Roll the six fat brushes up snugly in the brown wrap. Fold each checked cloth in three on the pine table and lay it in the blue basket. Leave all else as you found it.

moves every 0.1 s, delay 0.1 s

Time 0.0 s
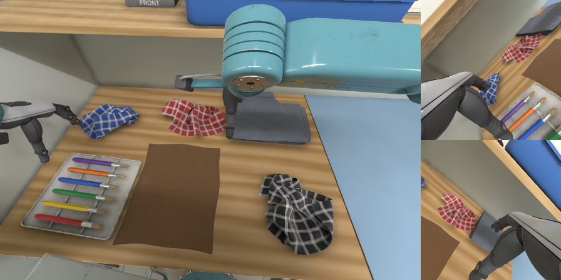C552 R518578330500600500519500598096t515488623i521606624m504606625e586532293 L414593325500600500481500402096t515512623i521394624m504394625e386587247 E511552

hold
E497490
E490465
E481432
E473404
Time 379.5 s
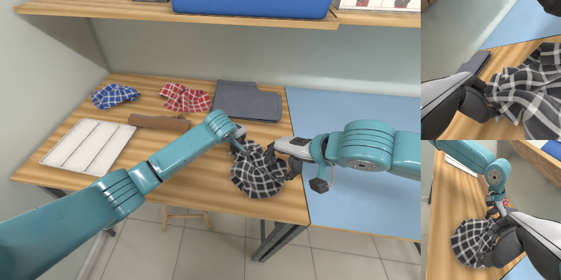C549 R551611322500600500447500585041t515519624i521575625m504575625e627552264 L528636359501600502449502414014t516465622i521438624m505435625e457594294 E509549

L499505500t499509502i500494501m499497501
Lt499510502i500494501
L499504500t499511502i500495501m500498500
Lt499511502i500496501
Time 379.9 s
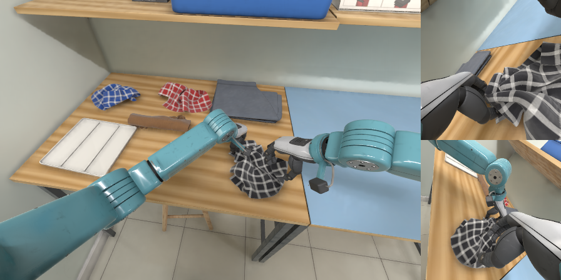C549 R551611322500600500447500585041t515519624i521575625m504575625e627552264 L528635359501600502449502414021t515469623i521433625m504432625e457594294 E509549

Lt500508502i500499501m500501500
Lt500507502
Lt500502501
Lt501494499i500506499m500503499
Lt501486496i500510497m500505498
L499504500t502482495i500512496m501506498
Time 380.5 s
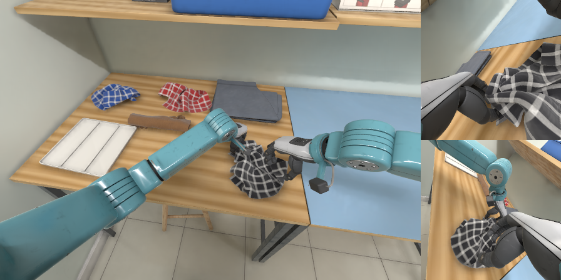C549 R551611322500600500447500585041t515519624i521575625m504575625e627552264 L528635359501600501449502414020t515470624i521435625m504434625e458594294 E509549

Li500509497
Lm500503500
L500502500t500495498i500504499m500503499
L500503500t500495499m500502500
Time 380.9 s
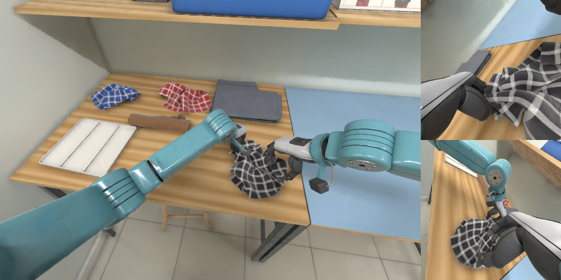C549 R551611322500600500447500585041t515519624i521575625m504575625e627552264 L528636360501600502449502414001t516457621i521443623m504440624e458594294 E509549

Lt500497500i500503500
Lt500499500i500502500
L500504500t500496499i499505500m500502500
hold
Lt501492497i500506498m500503499
Lt501490497i500507498m500504499
L499504500t501489496
hold
Lt501489496i500508497m500504499
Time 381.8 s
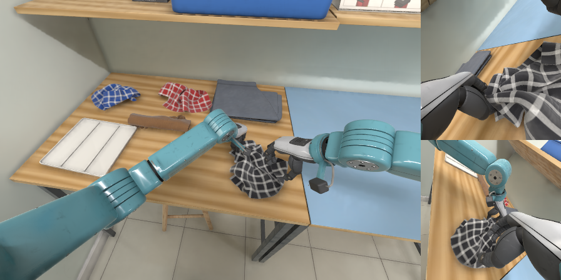C549 R551611322500600500447500585041t515519624i521575625m504575625e627552264 L528636360501600502449502414000t516459622i521444624m504443624e458594294 E509549

L500504500
Lt501488496
Li499508497
hold
L500503500i499509497m500504498
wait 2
L500500500500500500500t501487495
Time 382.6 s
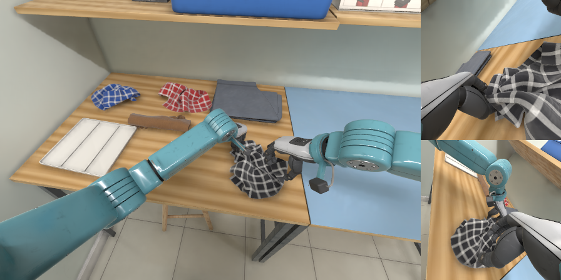C549 R551611322500600500447500585041t515519624i521575625m504575625e627552264 L528635360501600502449502414000t516458623i521444624m504444624e458593294 E509549

L499500501i499510496m500504498
L497500502t501486494
L495496502
L494492502
L493489502
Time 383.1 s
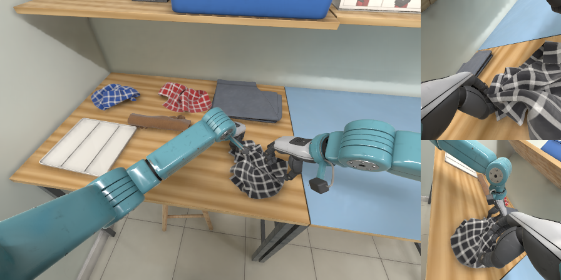C549 R551611322500600500447500585041t515519624i521575625m504575625e627552264 L527634360501600502449502414000t516458622i521444625m504445624e456593294 E509549

L491488502
L489488503
L489489503
L489490503
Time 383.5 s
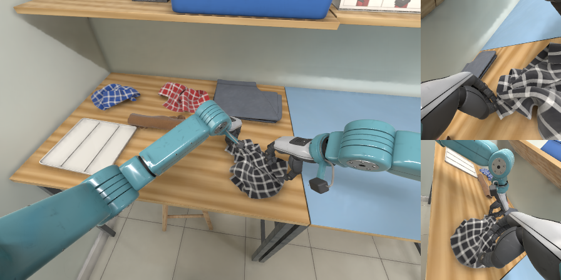C549 R551611322500600500447500585041t515519624i521575625m504575625e627552264 L522628361501600502449502414000t516458622i521444625m504445624e453593295 E509549

L488490503
L488490503500499501500
L487491502
L487491502499499500500
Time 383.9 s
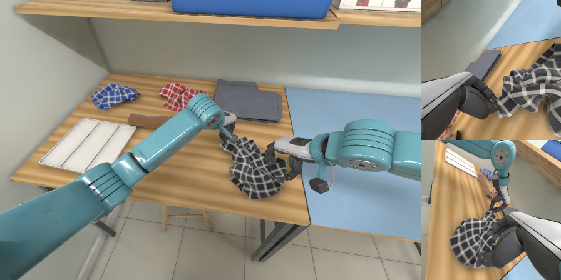C549 R551611322500600500447500585041t515519624i521575625m504575625e627552264 L517624362500600502450502414000t516458622i521444625m504445624e449592296 E509549

L487492502499498500500
L487493503499497501500
L487494502499497501500
L486493502500497500500
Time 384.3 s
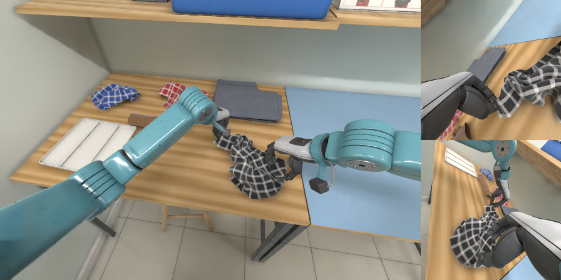C549 R551611322500600500447500585041t515519624i521575625m504575625e627552264 L511621363500600501453500412000t516458622i521444625m504445624e446592297 E509549

L486493502500497500500
L487494502499498500500
L489494502499498500500
L491496502
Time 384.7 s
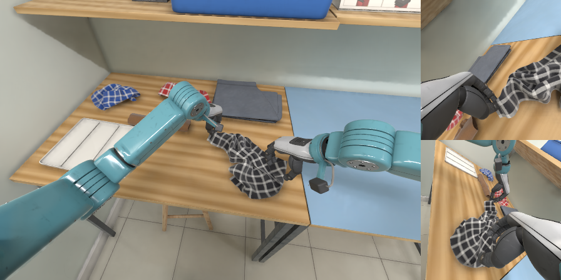C549 R551611322500600500447500585041t515519624i521575625m504575625e627552264 L505618364500600500456500410000t516458622i521444625m504445624e442591297 E509549

L495497501500499501500
L498499500
hold
hold
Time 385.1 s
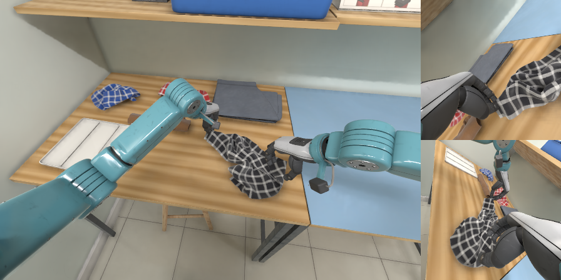C549 R551611322500600500447500585041t515519624i521575625m504575625e627552264 L504618364499600500457500410000t516458622i521444625m504445624e442591297 E509549

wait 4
L497497500
L494493500
L490489501
L487485501
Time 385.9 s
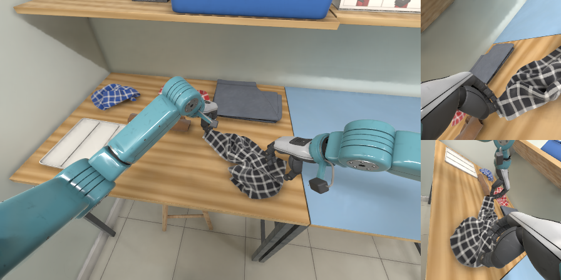C549 R551611322500600500447500585041t515519624i521575625m504575625e627552264 L502615364499600500457500410000t516458622i521444625m504445624e440590298 E509549

L484481501
L482479500
L481478500
L481478501500500499500
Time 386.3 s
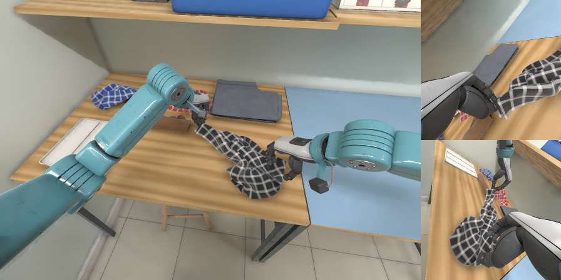C549 R551611322500600500447500585041t515519624i521575625m504575625e627552264 L495606365499600500457500410000t516458622i521444625m504445624e435588299 E509549

L480478501
L481478501
L483480500
L485483500
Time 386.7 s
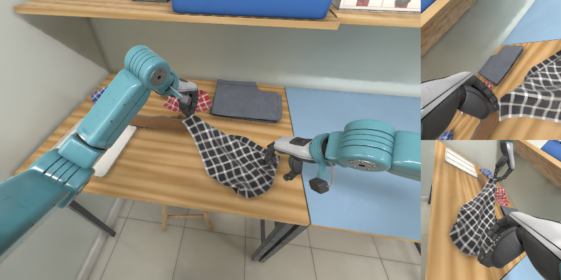C549 R551611322500600500447500585041t515519624i521575625m504575625e627552264 L487597365500600500457500410000t516458622i521444625m504445624e430585300 E509549

L489487500
L492491501
hold
hold
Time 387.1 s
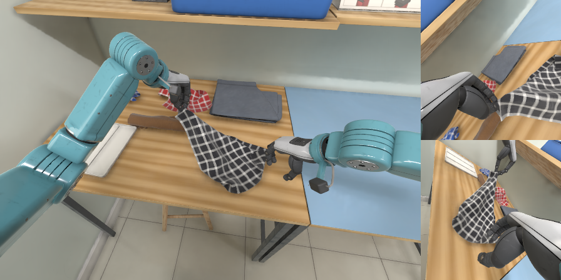C549 R551611322500600500447500585041t515519624i521575625m504575625e627552264 L483593365500600500457500410000t516458622i521444625m504445624e428583301 E509549

hold
L500500500
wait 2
L500496499
L500491497501500499500
L500484495503500498500
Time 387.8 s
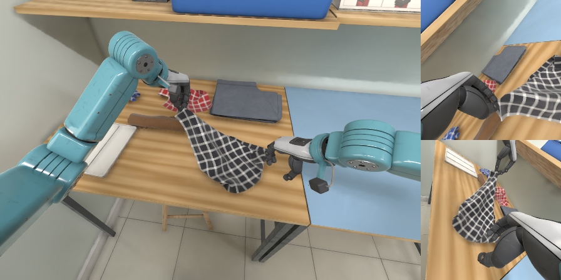C549 R551611322500600500447500585041t515519624i521575625m504575625e627552264 L483591365501600501457501410000t516458622i521444625m504445624e428583301 E509549

L500479494504499498500
L501474492505499498500
L501471491506500498500e495492504
L501469491506500497500
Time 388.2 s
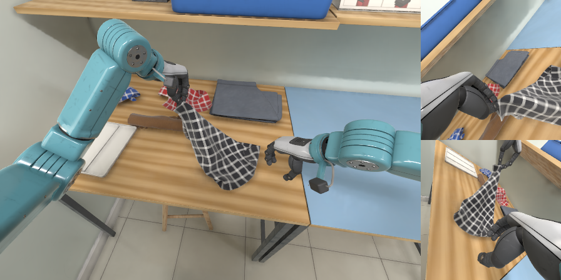C549 R551611322500600500447500585041t515519624i521575625m504575625e627552264 L484581362504600508457509410000t515458622i521444625m504445624e426581302 E509549

L501470491505500497500
L503470491505500497500
L504470491506500497500
L505470491506500497500
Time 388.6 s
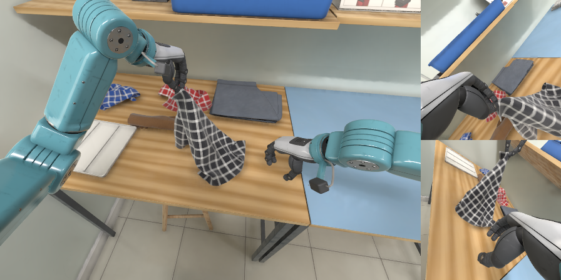C549 R551611322500600500447500585041t515519624i521575625m504575625e627552264 L485568358508598517458519411000t515458622i521444625m504445624e426577304 E509549

L505471491505500497500
L505473492505500498500
L505477493505500498500
L504483494
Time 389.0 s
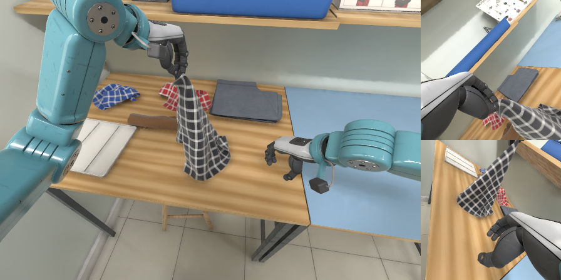C549 R551611322500600500447500585041t515519624i521575625m504575625e627552264 L487557355511597524459526413000t515458622i521444625m504445624e428573307 E509549

L502489496502500499500
L501494498
hold
hold
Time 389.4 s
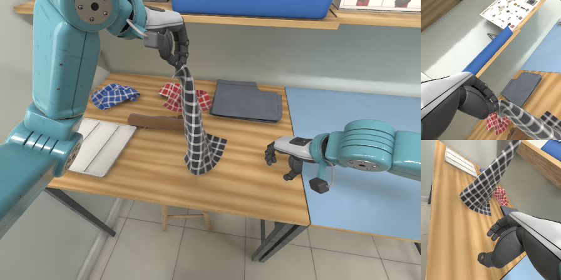C549 R551611322500600500447500585041t515519624i521575625m504575625e627552264 L488553354512596526459529414000t515458622i521444625m504445624e429571308 E509549

hold
hold
hold
hold
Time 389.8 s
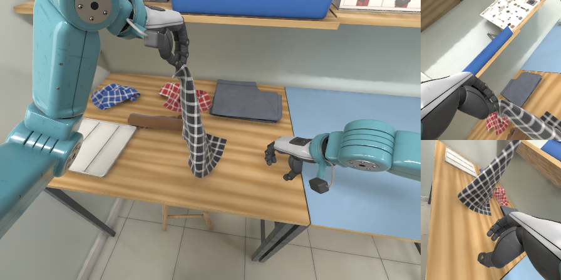C549 R551611322500600500447500585041t515519624i521575625m504575625e627552264 L488553354512596526459529414000t515458622i521444625m504445624e429571308 E509549

hold
hold
hold
hold
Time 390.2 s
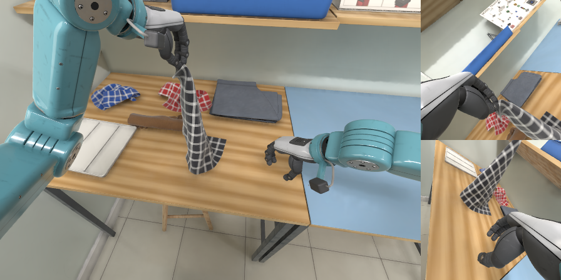C549 R551611322500600500447500585041t515519624i521575625m504575625e627552264 L488553354512596526459529413000t515458622i521444625m504445624e429571308 E509549

hold
hold
hold
hold
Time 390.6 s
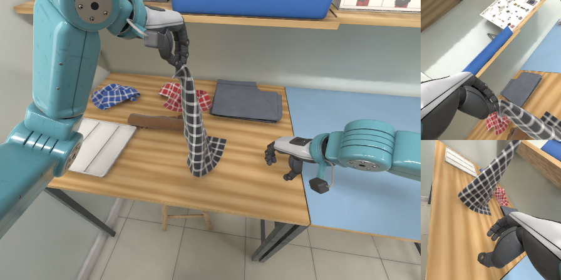C549 R551611322500600500447500585041t515519624i521575625m504575625e627552264 L488553354512596526459529413000t515458622i521444625m504445624e429571308 E509549

hold
hold
hold
hold
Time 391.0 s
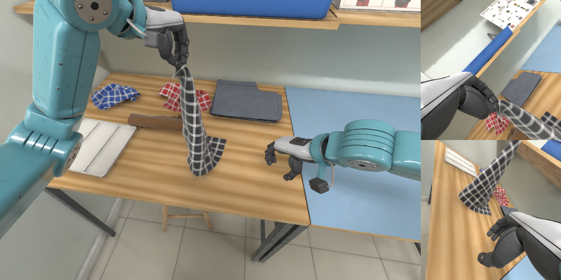C549 R551611322500600500447500585041t515519624i521575625m504575625e627552264 L488553354512596526459529413000t515458622i521444625m504445624e429571308 E509549

hold
hold
hold
hold
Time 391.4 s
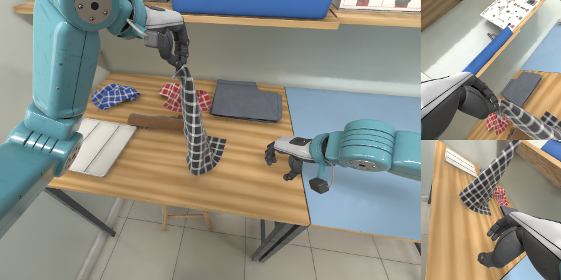C549 R551611322500600500447500585041t515519624i521575625m504575625e627552264 L488553354512596526459529413000t515458622i521444625m504445624e429571308 E509549

hold
hold
hold
hold
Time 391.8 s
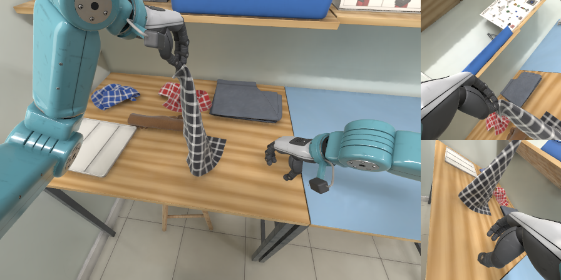C549 R551611322500600500447500585041t515519624i521575625m504575625e627552264 L488553354512596526459529413000t515458622i521444625m504445624e429571308 E509549

hold
hold
hold
hold
hold
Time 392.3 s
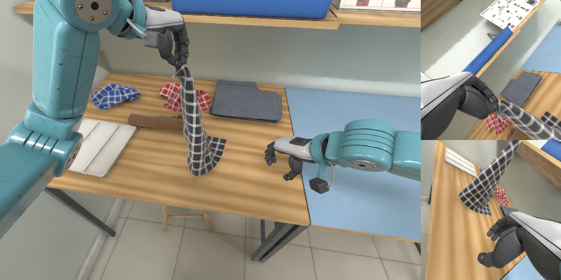C549 R551611322500600500447500585041t515519624i521575625m504575625e627552264 L488553354512596526459529413000t515458622i521444625m504445624e429571308 E509549

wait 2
L500502498
L501504495499501500500
L502508492
L502510489499501501500e492503496
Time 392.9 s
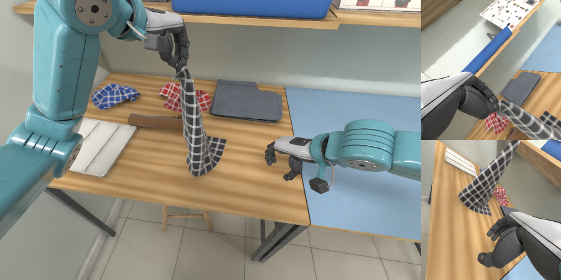C549 R551611322500600500447500585041t515519624i521575625m504575625e627552264 L488555352513596525458528414000t515458622i521444625m504445624e429573307 E509549

L502513486498502501500e485500496
L502515484498502501500e483499496
L503516483497502501500e485500495
L503515483497502501500e490502495
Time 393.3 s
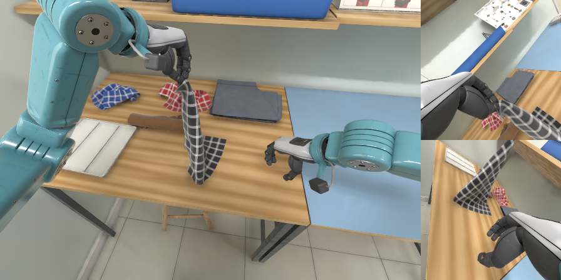C549 R551611322500600500447500585041t515519624i521575625m504575625e627552264 L489560346511597523456526414000t515458622i521444625m504445624e423573305 E509549

L503515484498502501500
L503516484498502501500
L503516484497502501500e493504495
L502515484497502501500e489499496
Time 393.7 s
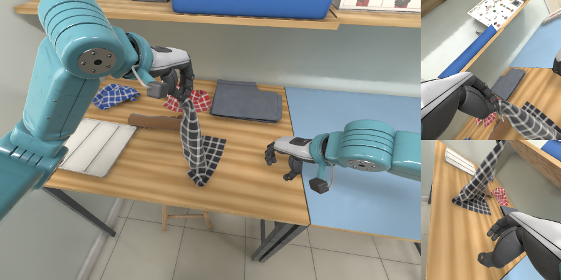C549 R551611322500600500447500585041t515519624i521575625m504575625e627552264 L490568338511598519453522414000t515458622i521444625m504445624e420575303 E509549

L502515483498502501500e491501496
L503516483498502501500
L503516484497502501500
L503515484497502501500
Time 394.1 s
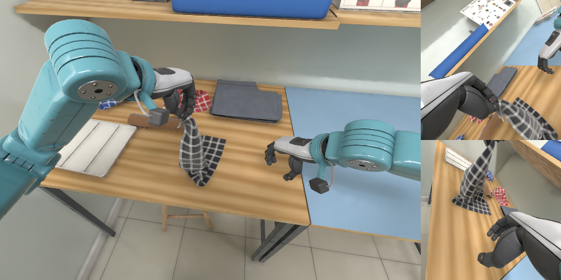C549 R551610322500600500447500585041t515519624i521575625m504575625e627552264 L491574332510598516451519415000t515458622i521444625m504445624e418577301 E509549

L502514485498501501500
L502512487498501501500
L502509491
L501506494499501501500
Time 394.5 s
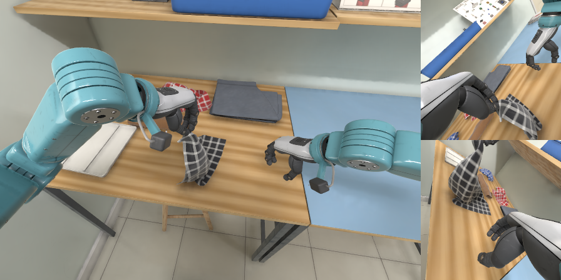C549 R551610322500600500447500585041t515519624i521575625m504575625e627552264 L492579326509599513449515416000t515458622i521444625m504445624e418580299 E509549

hold
L500501499
hold
hold
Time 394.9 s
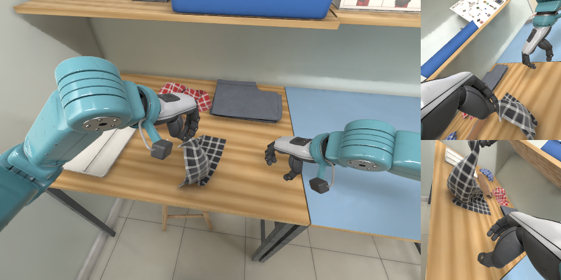C549 R551610322500600500447500585041t515519624i521575625m504575625e627552264 L492581324508599512448514416000t515458622i521444625m504445624e418580299 E509549

hold
hold
R502500503 L503503500
R504500507500498500500 L506506500
R507500512500497500500 L510511500500501500500
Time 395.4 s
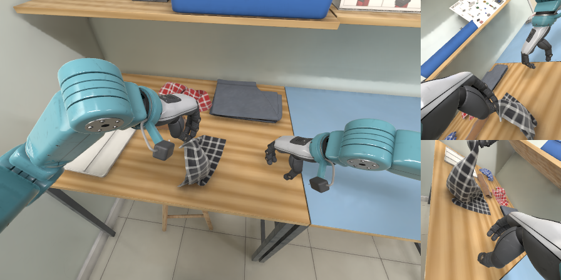C549 R552610323500600500446500584041t515519624i521575625m504575625e627551264 L494582324508599512448514416000t515458622i521444625m504445624e418581299 E509549

R510500515500496500500 L514514500499501501500
R512500518499495500500 L517518500499502501500
R514500521499494500500 L520520500499502501500
R514499523500494500500 L520521500
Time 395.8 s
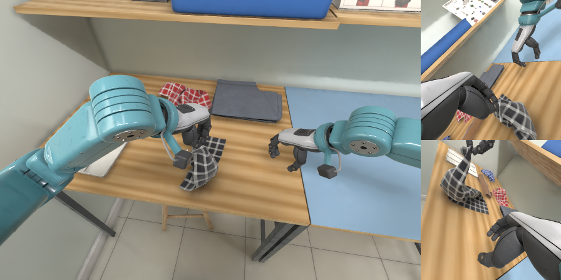C549 R557611331500600499440501580041t515519624i521575625m504575625e626550265 L500589324507599511446512417000t515458622i521444625m504445624e423585298 E509549

R513499523501494500500 L520521500499501501500
R512500523501494500500 L520521501498502501500
R511501523500494500500 L520521501498502501500
R508503523500494500500 L519521501498502501500
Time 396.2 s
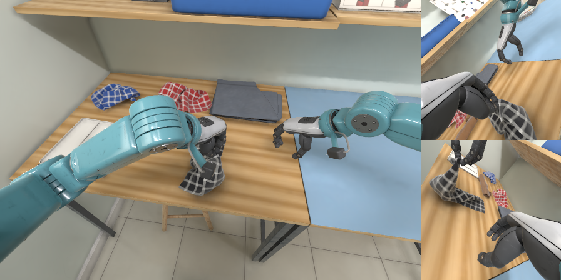C549 R563611342500600500433500574041t515519624i521575625m504575625e624550268 L510599325505600508444509418000t515458622i521444625m504445624e429588297 E509549

R505504523500493500500e488501514 L519521501498501501500
R503505524500493499500 L520521501498501501500
R501505525500493499500 L520521501498502501500
R499506525500493500500 L519521502498502502500
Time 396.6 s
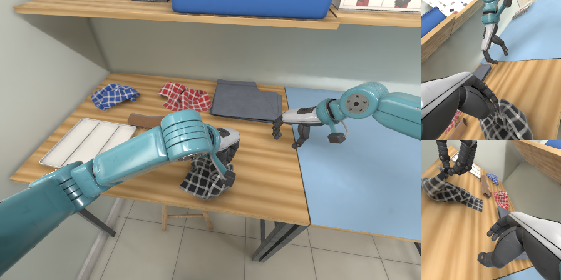C549 R564613352500600499425501567041t515519624i521575625m504575625e617552275 L518609325503600504442505419000t515458622i521444625m504445624e435591296 E509549

R498505525501493500500 L519521502498502502500
R498506523501494500500 L518519501498501501500
R498505520501495500500 L515517501498501501500
R499503515500496499500 L511512501
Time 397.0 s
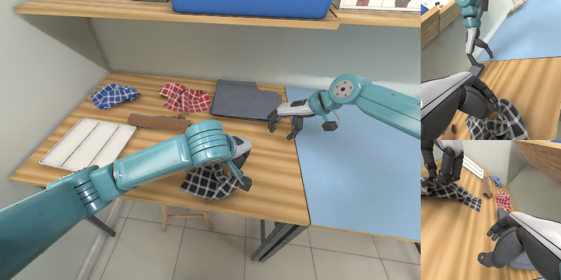C549 R563615361499600500420500560041t515519624i521575625m504575625e608556282 L525616325501600501440501420000t515458622i521444625m504445624e442593295 E509549

R499502510500497499500 L507508501499501500500
L503504500
R500501501
hold
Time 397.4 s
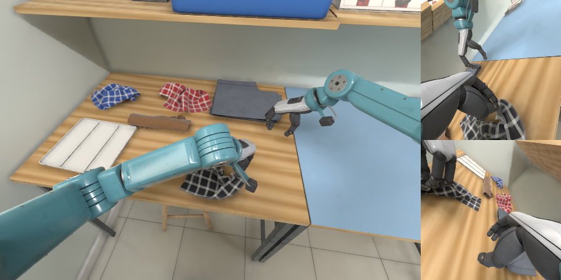C549 R563616363500600499419501558041t515519624i521575625m504575625e605556285 L527618326501600500440501420000t515458622i521444625m504445624e443593295 E509549

L500500500
hold
L502502501
L503505501
L506510500
L508513501500500501500
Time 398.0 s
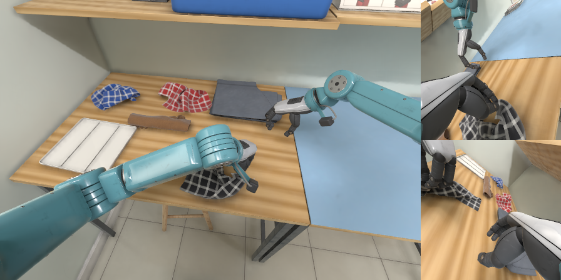C549 R563616363500600500419501558041t515519624i521575625m504575625e605556285 L528620326500600500440501420000t515458622i521444625m504445624e444594294 E509549

L508514501
L508514501
L506511500
L504507500
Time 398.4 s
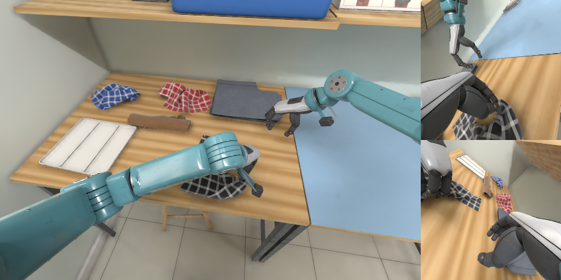C549 R563615363500600500419501558041t515519624i521575625m504575625e605556285 L531626326499600500440500420000t515458622i521444625m504445624e447595293 E509549

hold
L501501500
hold
hold
Lt502487495
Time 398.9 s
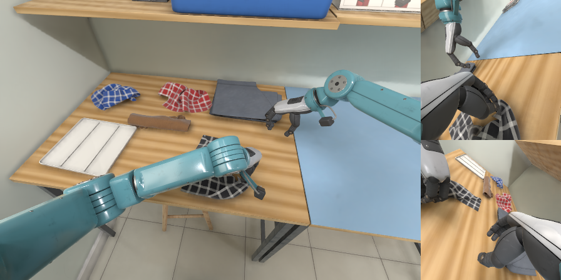C549 R563615363500600500419501558041t515519624i521575625m504575625e605556285 L532627326500600500440500420000t516458622i521444625m504445624e447596293 E509549

Lt501494498i500505498m500499500
Lt500507501i500495500m500492501
Lt500517502i500488501m500487502
Lt500519502i500487501m500488501
Lt500512501
Li500497500
